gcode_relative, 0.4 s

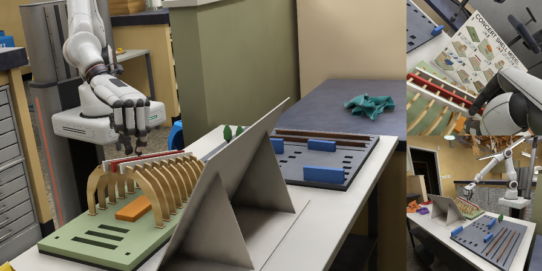R 533 -283 164, 11 -17 -98, 99 10 10, 0, tips 22 51 176, 23 83 178, 9 62 106, -14 57 94, -30 55 85. Base. Camera 1502 -1082 575, -64 70 -31, 76 65 -10

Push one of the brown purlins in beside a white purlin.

G91 G1 X0.7 Y-0.5 Z6.6 A0.0 B0.0 C0.0 S0.5
M100 (index) 0.2 -0.7 -1.3
